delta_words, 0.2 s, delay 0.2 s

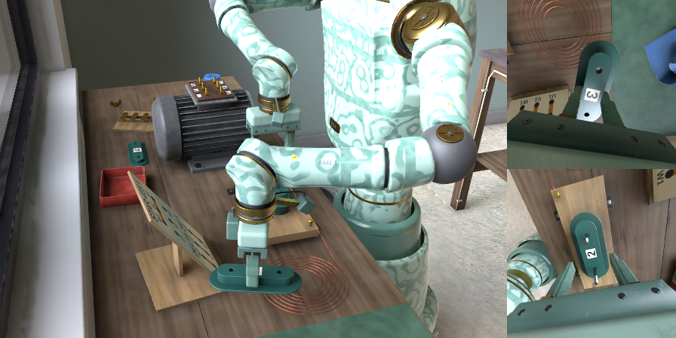R 45 575 1062, 0 100 0, -96 0 -29, 64. L 2 615 720, -2 100 -1, -5 -1 -100, 34. Base. Camera 716, 0 49 87, 100 0 0

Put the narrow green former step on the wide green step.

R left 27 up 76 away 46 tipaway 0 L right 51 up 29 away 58 cw 18 tipright 1 close 10 B500500500
